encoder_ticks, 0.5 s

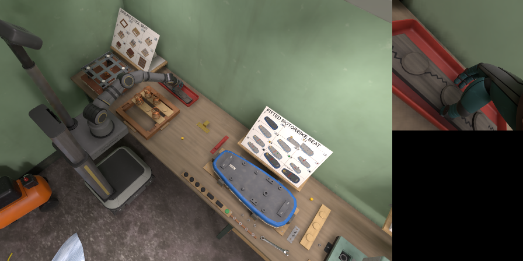R joints -11 72 -35 57 62 32 -37, 680 -41 28, -7 3 -100, 100 -2 -7, 51, tips 13 5 104, 17 68 105, 2 68 105. Torso joints 556. Base. Camera -200 -900 1515, 41 29 -86, 67 -74 7
1923,2871,1652,2692,2751,2416,1628,51,13,5,104,17,68,105,2,68,105,556,0,0,2048

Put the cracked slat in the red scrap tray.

1924,2872,1652,2690,2751,2416,1628,56,13,6,104,17,74,105,3,74,105,556,0,0,2048
